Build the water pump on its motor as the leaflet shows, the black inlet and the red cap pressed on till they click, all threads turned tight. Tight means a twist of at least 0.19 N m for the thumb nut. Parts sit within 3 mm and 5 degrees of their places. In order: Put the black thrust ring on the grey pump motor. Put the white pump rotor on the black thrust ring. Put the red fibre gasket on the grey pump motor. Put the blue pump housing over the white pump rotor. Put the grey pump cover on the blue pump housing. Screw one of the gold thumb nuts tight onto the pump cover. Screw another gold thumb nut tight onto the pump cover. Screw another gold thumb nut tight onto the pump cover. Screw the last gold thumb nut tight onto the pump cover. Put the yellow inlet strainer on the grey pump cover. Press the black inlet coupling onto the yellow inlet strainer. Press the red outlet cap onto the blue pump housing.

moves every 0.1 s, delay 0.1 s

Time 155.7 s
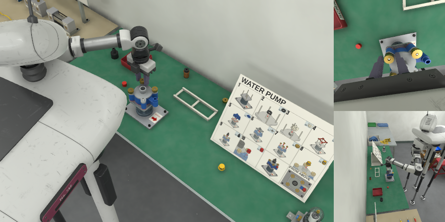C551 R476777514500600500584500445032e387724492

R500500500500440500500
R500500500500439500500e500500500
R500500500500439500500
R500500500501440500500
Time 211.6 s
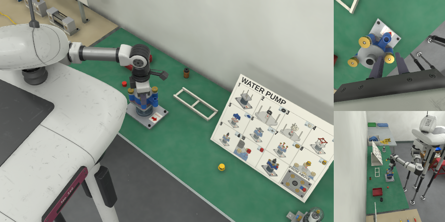C551 R477777490500600500524500403032e386722492

R500500500500444500500
R500500500501443500500
R500501500501443500500
R500500500500443500500
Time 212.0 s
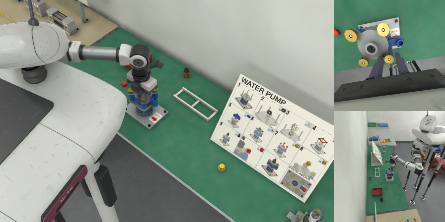C551 R477777490500600500585500447032e386720491

R500500500500443500500
R500500500500443500500e501497500
R500500500501444500500
R500500500501444500500
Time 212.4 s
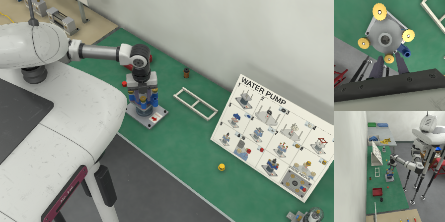C551 R477777490500600500597500522032e386718491

R500500500501443500500
R500499500500443500500
R500500500500443500500
R500500500500443500500
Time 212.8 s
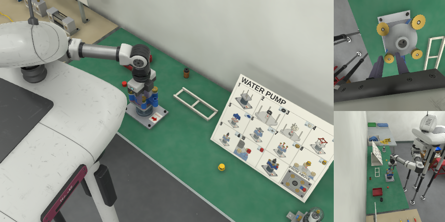C551 R477777490500600500545500589032e386715491

R500500500501443500500
R500500500501444500500
R500500500501444500500
R500500500500443500500
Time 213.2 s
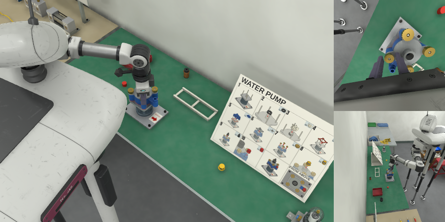C551 R477777490500600500470500595032e387711491

R500500500500443500500
R500500500501443500500
R500500500501443500500
R500500500501443500500
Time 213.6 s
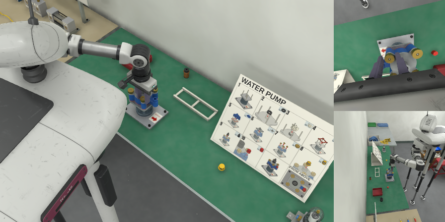C551 R477777490500600500411500546032e387707490

R500500500500444500500
R500499500500444500500
R500499500500443500500
R500500500501443500500
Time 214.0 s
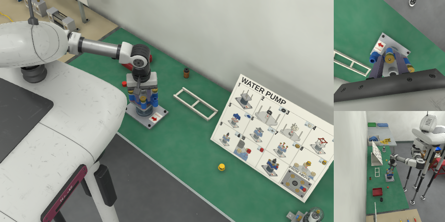C551 R477777490500600500402500480032e388704490

R500500500501447500500e502491497
R500500500500465500500
R500500500500485500500
hold
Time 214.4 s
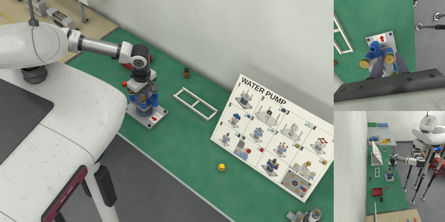C551 R477777490500600500438500422032e388700488

R500500500500500500483
hold
hold
hold
hold
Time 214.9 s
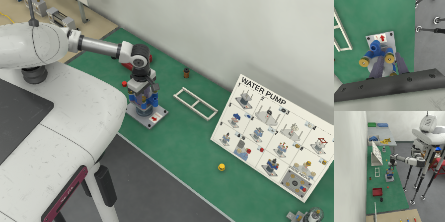C551 R477777490500600500438500421026e388700488

hold
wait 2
R500500500500523500500
R500500500500545500500
R500500500500558500500
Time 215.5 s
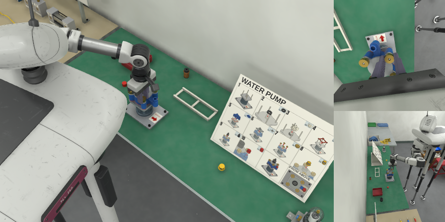C551 R477777490500600500425500434023e388701489

R500500500500558500500
R500500501499559500500e498515503
R500500501499559500500
R501500501499559500500
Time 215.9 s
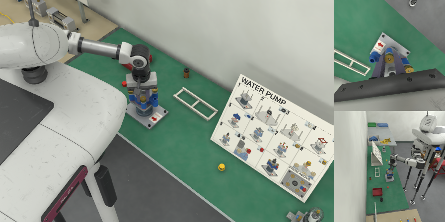C551 R477777490500600500400500509023e387706490

R501500500500559500500
R501500500500559500500
R501500500500559500500
R501500500499559500500e499512502
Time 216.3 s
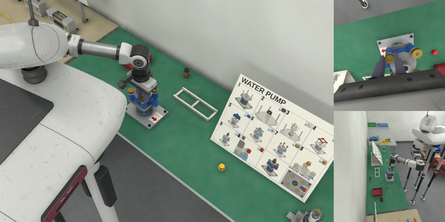C551 R477777490500600500437500578023e387710490

R501500500499559500500
R501500500499559500500
R501500500499559499500
R501500500499558500500
